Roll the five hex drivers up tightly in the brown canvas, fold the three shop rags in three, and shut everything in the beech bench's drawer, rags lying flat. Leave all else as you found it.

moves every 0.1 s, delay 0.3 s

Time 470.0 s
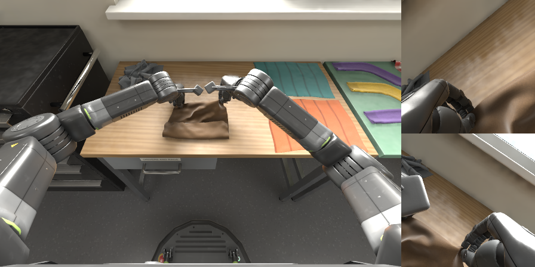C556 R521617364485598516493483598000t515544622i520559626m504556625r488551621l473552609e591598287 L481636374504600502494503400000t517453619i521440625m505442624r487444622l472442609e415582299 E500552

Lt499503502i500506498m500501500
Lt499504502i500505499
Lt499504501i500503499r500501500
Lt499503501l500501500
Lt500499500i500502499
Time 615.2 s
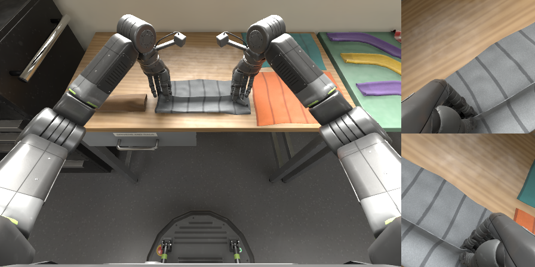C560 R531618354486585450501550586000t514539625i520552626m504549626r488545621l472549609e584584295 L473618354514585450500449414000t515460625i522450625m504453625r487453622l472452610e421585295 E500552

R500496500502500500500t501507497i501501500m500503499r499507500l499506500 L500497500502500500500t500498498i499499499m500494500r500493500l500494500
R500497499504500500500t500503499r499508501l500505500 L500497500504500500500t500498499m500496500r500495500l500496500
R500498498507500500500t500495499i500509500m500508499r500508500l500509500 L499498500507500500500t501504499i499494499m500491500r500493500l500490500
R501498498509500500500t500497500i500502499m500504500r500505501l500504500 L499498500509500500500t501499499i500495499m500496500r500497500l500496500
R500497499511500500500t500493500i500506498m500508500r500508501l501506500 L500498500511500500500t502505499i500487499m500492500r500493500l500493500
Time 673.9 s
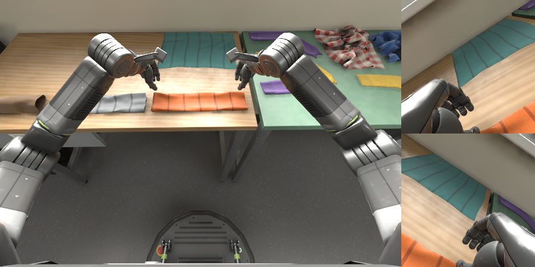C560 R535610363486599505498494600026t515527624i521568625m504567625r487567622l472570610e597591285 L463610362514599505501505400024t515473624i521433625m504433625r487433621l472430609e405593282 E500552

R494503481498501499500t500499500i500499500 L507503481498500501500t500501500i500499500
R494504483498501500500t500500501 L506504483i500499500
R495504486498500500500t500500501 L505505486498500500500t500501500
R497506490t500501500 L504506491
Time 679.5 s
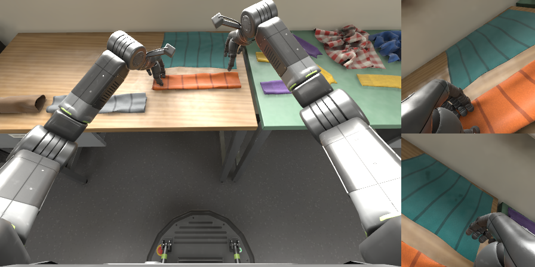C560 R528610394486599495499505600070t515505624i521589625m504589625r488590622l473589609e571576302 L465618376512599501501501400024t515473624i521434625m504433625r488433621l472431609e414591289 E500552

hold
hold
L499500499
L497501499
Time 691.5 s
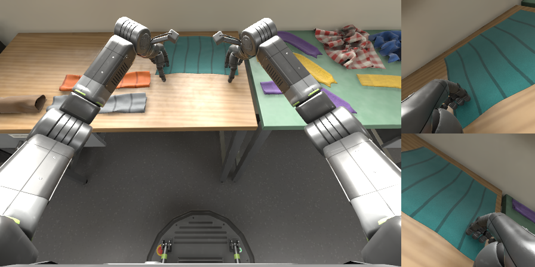C560 R529618383486599496499504600070t515505624i521589625m504590625r488590622l473589609e580587295 L467618384513599496501496400071t515496624i521410626m504409625r487410622l473408608e422588294 E500552

R502501474m500498500 L501499474
R502501474 L501499474499500499500
R501501474 L501499475
R501501475m500499501 L501499475
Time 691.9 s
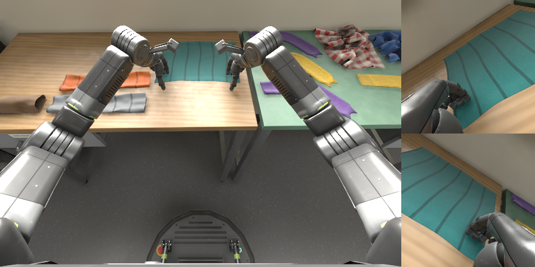C560 R530618374486599496499504600070t515505624i521589625m504590625r488590622l473589609e584591291 L468618375513599496501496400070t515496624i521410626m504411625r487410622l473408608e418591290 E500552

R501501475 L501499475499500500500
R500501474 L501499474
R500501474 L501500474
R500501475 L501500474
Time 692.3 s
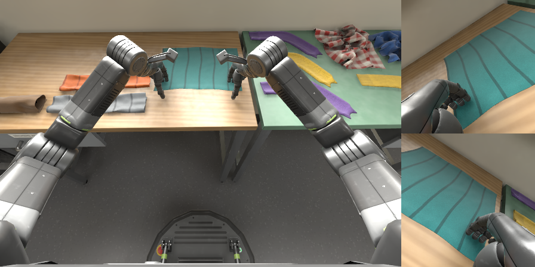C560 R531618363486599496499504600070t515504624i521589625m504590625r488590622l473589609e590595285 L468618363514599496501495400070t515496624i521410626m504411625r487410622l473408608e412596284 E500552

R501501475m500498500 L500500475
R501501475 L501500475
R500501475 L501500474
R500500474 L500500474
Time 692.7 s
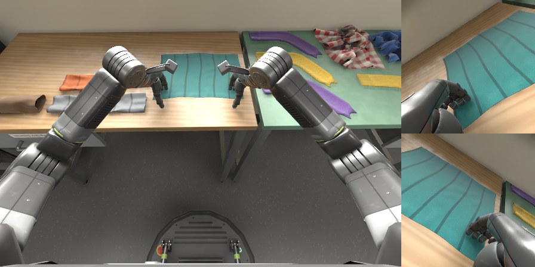C560 R530618354486599496499504600070t515504624i521589625m504590625r488590622l473589609e593597282 L468618354514599495502495400070t515496624i521410626m504411625r487410622l473408608e409598280 E500552

R500500474 L500500475m499501501
R500501475 L500500475
R500501476 L501500474
R500501476501500500500 L501501475501500500500m500502500
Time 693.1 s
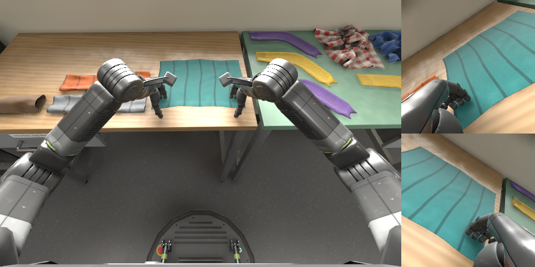C560 R531618344486599496499504600070t515504624i521589625m504589625r488590622l473589609e597599277 L469618344514599495502495400070t515496624i521410626m504410625r487410622l473408608e405601275 E500552

R500502478503500500500 L500501478503500500500
R500503480505500500500 L500502480505500500500
R499504481508500500500 L500503481508500500500m500502500
R500504482510500500500 L500504483510500500500
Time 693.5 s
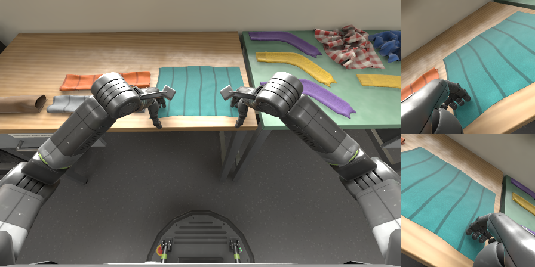C560 R531618333486599497499503600070t515504624i521589625m504589625r488590622l473589609e601602271 L469618332514599497502497400070t515496624i521410626m504410626r487410622l473408608e402603269 E500552

R500505483511500500500 L501504484512501501500
R500505484512500500500 L501504484512500501500
R500505484512500500500 L500504485512500500500
R500505486512500501500 L500504486511500500500m500499500
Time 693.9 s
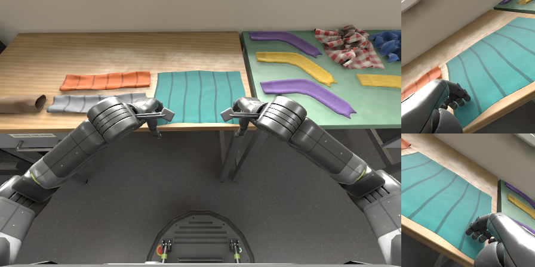C560 R531619326486598510499490599070t515504624i521589625m504589625r488590622l473589609e605605263 L469619326514599510502510401070t515496624i521410626m504411626r487410622l473408608e397606260 E500552

R499505488510500501500 L501504488510500500500
R499504490508500500500 L501504491508500500500
R500503493505500500500 L500503494506500500500
R500502497503500500500
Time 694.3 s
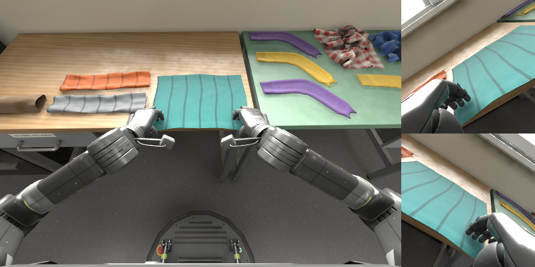C560 R531621321485595527500472596070t515504624i521589625m504589625r488590622l473589609e608607253 L469621320513595527501527404070t515496624i521410626m504411626r487410622l473408608e394608251 E500552

L500501499
L500500500500500500500
hold
Lm501501500
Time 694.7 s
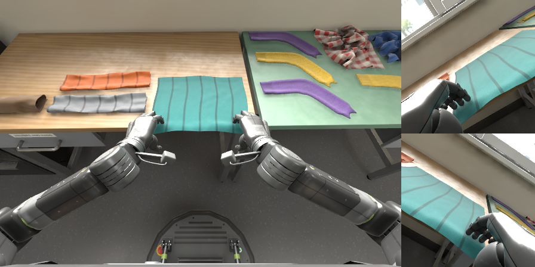C560 R531622319485593534500465594070t515504624i521589625m504590625r488590622l473589609e609608250 L469622318513593534501534406070t515496624i521410626m504410626r487410622l473408608e394608247 E500552

R500501500t500502500i500498500m500497500r500499500 Lt500498500i500501500m501502500r500501500l500501501
R500502500503500500500t500505500m500499500r500494500l500497500 L500501501504500500500t500497500i499500500m500501500r500504500l500505501
R500503501507500500500t500510500i500496500m500498500 L500502501508500500500t500492500i500503500m500502500r500505500
R500503501509500500500t500502500m500496500r500498500l500499500 L500503501509500500500t500498500m500503500r500502500l499500500
R500503502510500500500t500504500m500498500r500496500l500497500 L500503501510500500500t500497500i500501500m500502500r500502500l499499499
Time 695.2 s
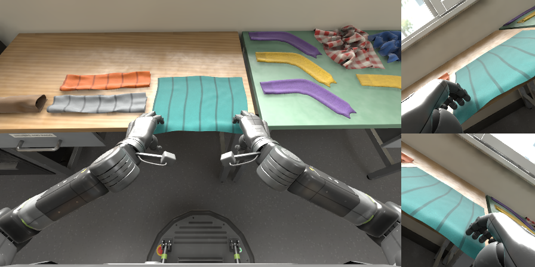C560 R531622319485592536500464593067t515506624i521588625m504589625r488588622l473588609e609608249 L469622319513592536501536407068t515494624i521411626m504411625r488412622l473412609e393608246 E500552

R500503502510500500500t500499500i500499500r500499500l500499500 L500503502510500500500t500499500l499497499
R500503502510500500500t500502500i500496500m500495500r500497500l500498500 L500502502510500500500t500497500i500504500m500505500r500503500l500499499
R500502502510500500500l500499500 L500502502510500500500t500498500i500503500l499498498
R500502502510500500500t500503500i500495500m500495500r500496500l500497500 L501502502510500500500t500497500i500504500m500505500r500504500
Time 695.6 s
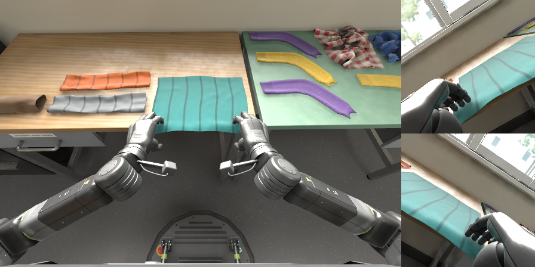C560 R531623320486586548500451587059t515512624i521585625m504587625r488584622l473585609e609610244 L469623320513587548501549413062t515490624i521413626m504413625r488415622l473417611e393610240 E500552

R500502502510500501500t500500501i500499500m500499500l500497500 L501502502510500500500i500504500m500503500
R500502502510500501500t500505500i500497500m500499500r500495500l500495500e501501492 L500502502510500500500t500496500i500504500m500505500r500504500l500503500e500501491
R500501502510500500500t500501500i500498500m500498500r500498500l500498500 L499502502510500500500i500504500l500505500
R500501502509500500500t500504500i500495500m500495500r500496500l500497500 L500502502510500500500t500497500i500502500m500501500r500505500l500507500
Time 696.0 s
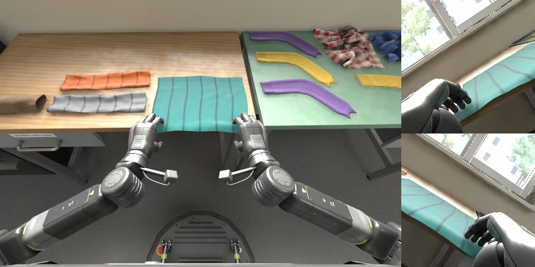C560 R531624322485578561500439579053t515513624i521580625m504582625r488580622l473582609e609611239 L469624321513579561501561421054t515487624i521418626m504419626r488419622l472415609e393611235 E500552

R499501502509500500500t500503500m500495500 L500501503510500500500t501491499i500505499m500502499r500505500l500506500
R500501503510500500500t500504500i500496500m500495500r500496500l500497500 L500501502510500500500t500497500i500504500m500505500l500503500
R500502502510500500500t500501500i500499500m500499500r500496500l500496500 L500501502510500500500i500501500m500501500r500504500l500503500
R500501502510500500500t500506499i500496499m500499499r500495500l500495500 L500501502510500500500t500496500i500503500m500502500r500504500l500504500
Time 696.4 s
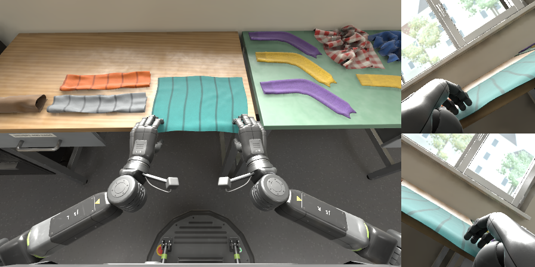C560 R531624323485570570500430571046t515516624i521576625m504579625r488577622l473578609e609611236 L469624322513570570501571429047t515484624i521421626m504422626r488424622l472422609e393611232 E500552

R500501502510500500500t500503500i500497500m500496500r500498500l500498500 L500500503510500500500t500497500i500504500m500504500r500502500l500502500
R500501503510500501500t500503500i500498500m500499500r500496499l500497500 L500501502510500500500t500497500i500503500m500502500r500503500l500503500
R500501503510500501500t500499500r500498499l500499500 L500501502510500500500t499500500m500501500r500501500
R500500502509500500500t500504500i500496500m500496500r500496500l500497500 L501500502509500500500t500496500i500505500m500505500r500503500l500503500
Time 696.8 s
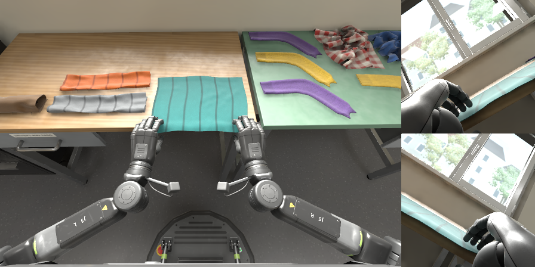C560 R531624324485559579500420560038t515521624i521572625m504575625r488572622l472573609e608613233 L469624323513559580501580441038t515478624i521425625m504425625r488428622l472426609e395613229 E500552

R500499501506500500500l500497500 L501499501506500500500t500496500r500503500l500503500
R500497500i500496500r500496500l500495500 L500497500t500496500i500505500m500505500r500505500l500504500
R500496499t500504500i500496500m500495500r500497500 L499496500t500496500i500505500m500505500
R500496499t500504500i500496500r500495500l500496500 L499496499t500496499i500503499m500501499r500505500l501505500
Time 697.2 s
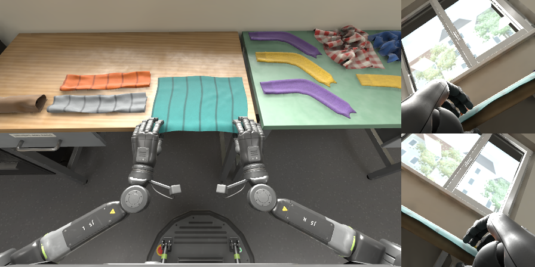C560 R531624325485548587500412548032t515524624i521569625m504572625r488569622l472571609e606614232 L469624324513548587501588452030t515475624i521430625m504430625r488431622l472429609e397614227 E500552

R500497499t500504500i500495500m500495500l500497500 L500497499t500499500i500502500m500501500r500502500l501502500
R500497499t500504500i500495500m500495500r500495500l500496500 L500497499t500497500i500504500m500504500r500504500l500504500
R501497499t500504500i500496500m500495500l500497500 L500497499r500503500l500503500
R501497499t499504500i500495500m500495500r500496500l500496500 L500497499t500497500i500505500m500505500r500505500l500505500
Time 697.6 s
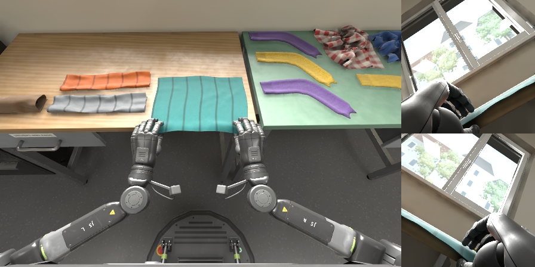C560 R531623324485547587500412547021t515529624i521563625m504565625r488563622l472565609e606614232 L469623324513547587501588453020t515470624i521436625m504434625r488437622l473435609e397614227 E500552

R500497499t499504500m500495500l500496500 L500497499t500497500i500505500m500505500l500504500
R500497499t500504500i500495500m500495500r500496500l500495500 L500497499t500497500i500505500m500505500r500505500l500505500
R500497499t500504500i500495500m500495500r500495500l500495500 L500497499t500496500i500505500m499505500r500506500l500505500
R500497499t500504500i500495500m500495500r500495500l501495500 L500497499t500496500i500505500m499505500r500506500l500505500
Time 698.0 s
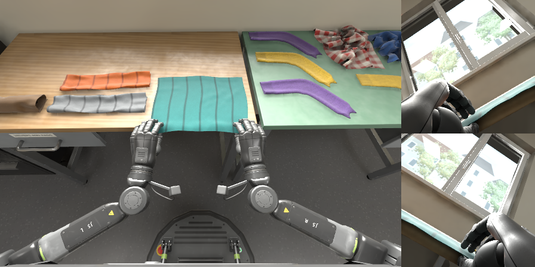C560 R531622324485547587500412547010t515534624i521558625m504559625r488558622l472560609e607614231 L469621323513547587501588453011t515467624i521441625m504440625r488442622l472440609e396614227 E500552

Rt500504500i500494500m500495500r500494500l501495500 Lt499496500i500505500m500505500r500506500l500505500
Rt500505500i500494499m500495500r500495500l500495500 Lt499496500i500506499m500505500r500506500l500505500
Rt500506500i500494499m500494500r500495500l500495500 Lt500496500i500506499m500505500l500505500
Rt500508499m500494499 Lt500495500m500506500
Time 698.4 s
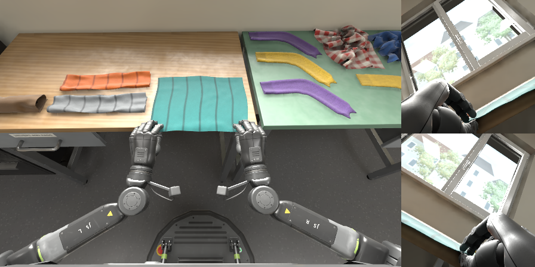C560 R531621323485547587500412547000t515538625i521553626m504553626r488552622l473554609e607614231 L469620323513547587501588453001t515463624i521447626m504447625r488449622l472446609e396614227 E500552

Rt501510497i499493498m500496498 Lt500493500
Rt501517494i499490496m501494496 Lt500494499m501503499
Rt502523491i499486495m501493496 Lt501487496i499508497m501506497
Ri499488495 Lt502480492i499512495m501508496
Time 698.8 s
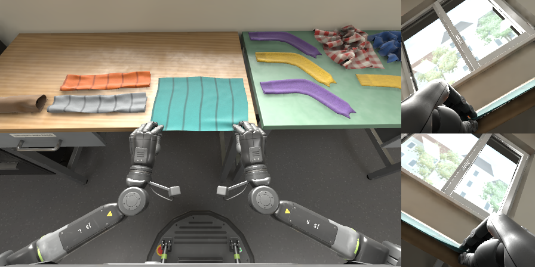C560 R531620323485547587500412547000t515538626i521552626m504551627r488548622l472549609e607614231 L469620323513546588501588453000t515463626i521449626m503450627r487452623l472451609e396614227 E500552

Lt502478492i499513495r500501499
Lt502478492
hold
hold
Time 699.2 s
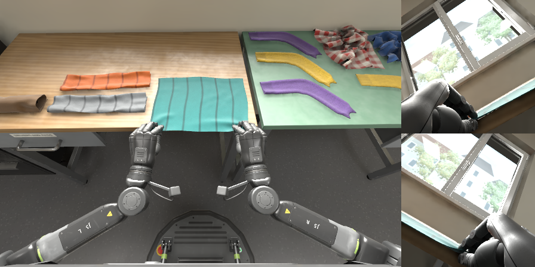C560 R531620323485547587500412547000t515538626i523550626m504551626r488548622l472549609e607614231 L469620323513546588501588453000t515462625i522449626m504450627r487452622l472451609e396614227 E500552

hold
R500495504493500500500 L500496503493500500500e497497505
R500490506487500500500 L500490506487500500500e496496510
R500486508484500500500 L500486509484500500500
R500487508484500500500 L500486509484500500500
R500486509485500500500e503494525 L500486509485500500500
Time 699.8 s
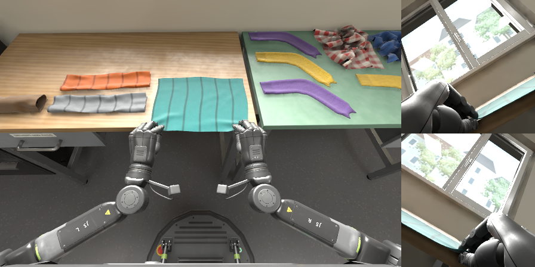C560 R531619324485554583500416555000t515539625i523551626m504550626r488548622l472549609e607613233 L469619324513554583501584445000t516461625i523450626m504453626r487453622l472451609e395613229 E500552

R500486510485500500500 L500487510485500499500
R500487512484500500500 L500487512484500499500
R499488513484500500500 L500488513484500500500
R499488514484500500500 L501488515484500500500
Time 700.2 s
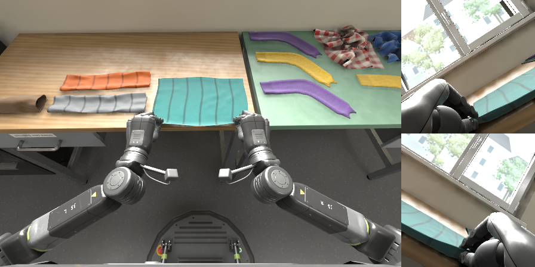C560 R531614327486569571500429570000t514540625i523551626m504550626r488547622l472549609e608612239 L469614326513569571501571430000t516461625i523450626m504453626r487453622l472451609e395612235 E500552

R499489514484500500500 L500489516484500500500
R500491516484499500500 L500491516484500500500e506489537
R500492517484500500500 L500492517484500499500
R500493517484500500500 L500493518484500499500
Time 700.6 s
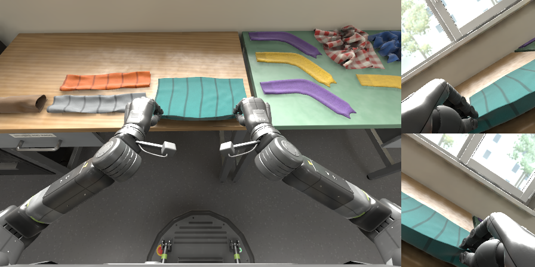C560 R531610332486585550500449586000t514540625i523551626m504550626r488547622l472549609e606608255 L469610332513585551501551414000t516460625i523450626m504453626r487453622l472451609e397609252 E500552

R499494517484500500500 L500494519484500500500
R499496518485500500500e490487528 L500496519485500500500
R500498518485500500500 L500498518485500499500
R500500517485500500500 L500500518485500499500
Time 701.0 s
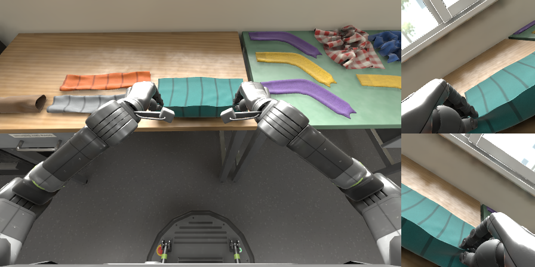C560 R531608339486595529500471596000t514540625i523551626m504550626r488547622l472549609e601604268 L469607339513595529502529404000t516460625i524450626m504452626r487453622l472451609e401604266 E500552

R500501516485500500500 L500501517485500500500
R500503516485500500500 L500503517485500500500
R500504515485500500500 L500504516485500500500
R500505514485500500500 L500506515484500500500
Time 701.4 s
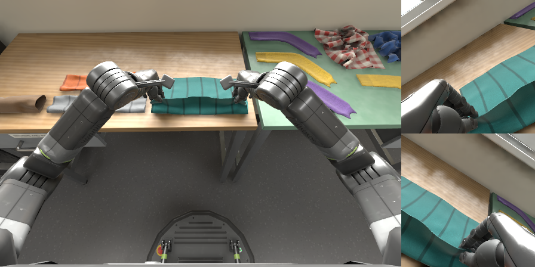C560 R530608345486599507500493600000t514540625i523551626m504550626r488547622l472549609e596599279 L469608346514599507502507400000t516460625i524450626m504452626r487453622l472451609e406600277 E500552

R500506513485500500500 L500506513485500500500
R500507511485501500500 L499507512485500500500
R500508510485501500500 L499508511485500500500
R500509509485500500500 L500508510485500499500
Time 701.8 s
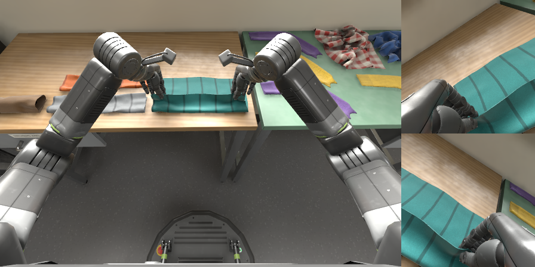C560 R530611351485598484499516599000t514540625i523551626m504550626r488547622l472549609e590595286 L469611352514598484502484401000t516460625i524450626m504452626r487453622l472451609e413596285 E500552

R500509508485500500500 L500509508485500500500
R500509507485500500500 L500509507485500500500
R500508505486500500500 L500509505487500500500
R500504503492500500500 L500505503492500500500
